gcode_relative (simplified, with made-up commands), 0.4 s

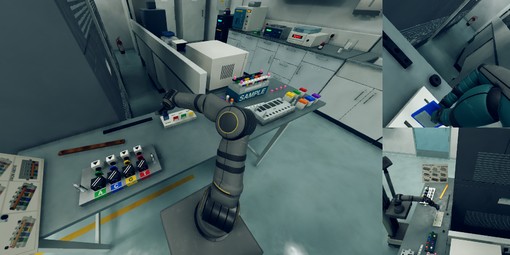R 600 -5 93, 9 0 -100, 100 2 9, 0, tips 13 35 105, 13 46 106, 5 37 55. Base. Camera 12 122 583, 62 -31 -72, -45 -89 0

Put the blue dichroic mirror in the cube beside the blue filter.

G91 G1 X-48.5 Y66.2 Z24.0 A0.1 B0.0 C8.5 S0.0
